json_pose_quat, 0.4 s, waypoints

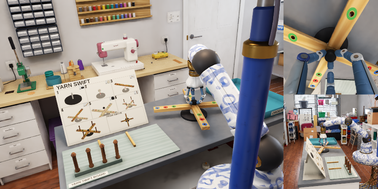R 598 0 85, -1 1 -100, -98 21 1, 26, tips 0 -22 146, 18 10 145, -19 10 146. Base. Camera -421 426 641, 90 -13 -42, -18 -98 -8
{"arm": {"position": [0.598, 0.000, 0.085], "rotation": [0.000, 0.627, -0.779, -0.005], "gripper": 0.026, "thumb": [0.000, -0.022, 0.146], "index": [0.018, 0.010, 0.145], "middle": [-0.019, 0.010, 0.146]}, "base": [0.000, 0.000, 0.000]}

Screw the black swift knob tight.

{"arm": {"position": [0.599, 0.000, 0.088], "rotation": [-0.001, 0.675, -0.738, -0.001], "gripper": 0.030, "thumb": [0.000, -0.024, 0.146], "index": [0.020, 0.012, 0.145], "middle": [-0.021, 0.011, 0.146]}}
